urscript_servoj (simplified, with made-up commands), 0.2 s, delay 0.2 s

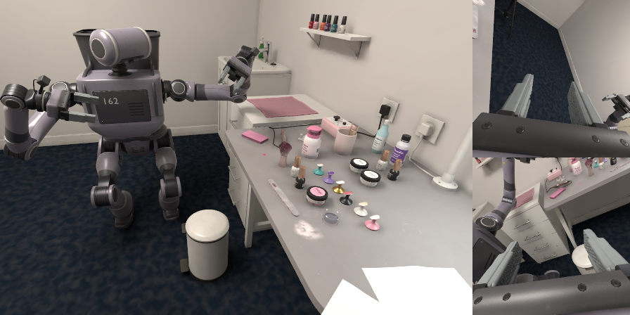R joints 59 24 -20 104 -72 83 -9, 410 -57 905, -9 96 -27, 96 1 -27, 94. L joints 32 83 16 101 -65 72 19, 431 411 981, 77 -53 -36, -31 -79 52, 54. Torso joints 75. Camera 1355 181 1229, -83 24 -50, 26 97 4
right: servoj([1.0358, 0.4157, -0.3512, 1.8077, -1.2536, 1.4489, -0.1611])
right: rq_move(0)
left: servoj([0.5500, 1.4555, 0.2862, 1.7610, -1.1403, 1.2529, 0.3387])
left: rq_move(109)
set_torso([0.075])

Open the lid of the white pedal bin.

right: servoj([1.0340, 0.4160, -0.3509, 1.8084, -1.2534, 1.4487, -0.1621])
left: servoj([0.9192, 1.3771, -0.1476, 1.7548, -0.9810, 1.3014, 0.3247])
left: rq_move(255)
